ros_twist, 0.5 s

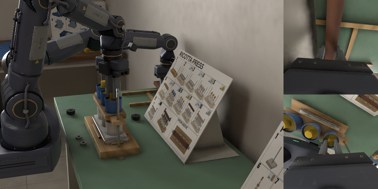R 348 -132 186, 0 0 -100, 49 -87 0, 20. L 689 288 27, -1 0 -100, -100 2 1, 35. Base. Camera 61 -1455 645, 26 91 -32, 96 -28 0

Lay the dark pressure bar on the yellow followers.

right_twist: {linear: {x: 0.000, y: 0.000, z: 0.016}, angular: {x: 0.00, y: 0.00, z: 0.00}}
right_gripper: {position: 0.038}
left_twist: {linear: {x: -0.002, y: 0.000, z: 0.017}, angular: {x: 0.00, y: 0.00, z: 0.00}}
left_gripper: {position: 0.024}
cmd_vel: {linear: {x: 0.000, y: 0.000}, angular: {z: 0.000}}
